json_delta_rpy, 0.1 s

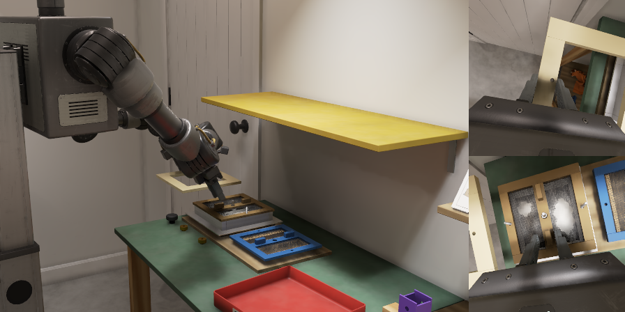R 573 39 874, 44 -6 -90, -11 -99 0, 31. L 643 365 877, 44 -4 -90, -11 -99 -1, 36. Base. Camera -462 -1445 1456, 58 78 -24, 80 -60 0

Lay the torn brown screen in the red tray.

{"right": {"position": {"x": 0.3, "y": 0.2, "z": -6.6}}, "left": {"grip": 0.00}}
